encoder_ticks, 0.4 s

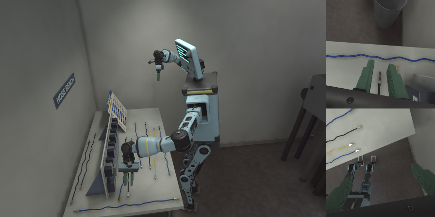R joints 132 50 -91 102 -64 107 -135, 397 -260 453, 0 1 -100, 20 -98 -1, 110. L joints 89 86 -95 87 -119 82 -71, 337 707 149, -10 48 -87, 98 21 0, 25. Torso joints 508. Base. Camera -26 1425 1085, 19 -85 -49, -97 -22 1
3551,2617,1008,3213,1323,3267,509,110,3058,3029,965,3040,697,2981,1243,25,508,0,0,2048

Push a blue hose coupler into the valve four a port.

3532,2705,987,3178,1256,3291,343,110,2997,2837,947,2816,712,2915,1252,25,507,0,0,2050
